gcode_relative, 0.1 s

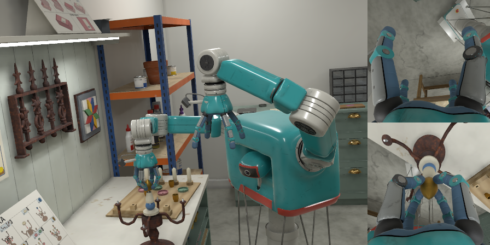R 482 -127 257, 0 0 -100, -70 -72 -1, 24, tips 0 -18 122, 19 0 122, 0 19 122, -19 0 122. L 384 274 490, 0 0 -100, 0 -100 0, 126, tips 0 73 123, 73 0 123, 0 -73 123, -73 0 123. Base. Camera 891 1271 774, -37 -91 -20, -91 39 -9

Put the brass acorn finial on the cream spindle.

T1 G91 G1 X-0.1 Y0.1 Z-1.1 A0.0 B0.0 C0.0 S9.3
